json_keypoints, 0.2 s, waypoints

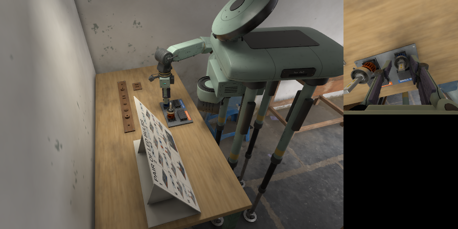R 440 -135 955, 0 0 -100, -9 -100 0, 45. Base. Camera 441 821 1657, -2 -76 -65, -100 5 -3
{"arm": {"points": [439.6, -134.9, 1075.2, 442.8, -102.2, 955.3, 436.9, -167.2, 955.2]}, "base": [0.0, 0.0, 0.000]}

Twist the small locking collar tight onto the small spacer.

{"arm": {"points": [439.6, -135.0, 1098.2, 442.8, -102.2, 978.3, 436.9, -167.2, 978.2]}}
